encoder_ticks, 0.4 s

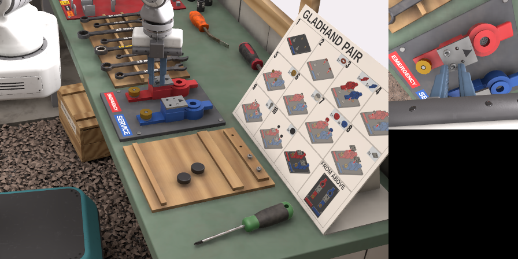R joints 36 20 126 0 34 65, 394 -241 68, 1 0 -100, 98 -19 1, 14. Torso joints 500. Base. Camera 193 -1447 775, 20 80 -57, 98 -20 5
2458,2270,3481,2053,2437,2785,14,500,0,0,2048

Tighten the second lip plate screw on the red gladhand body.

2452,2276,3473,2053,2441,2148,14,500,0,0,2048
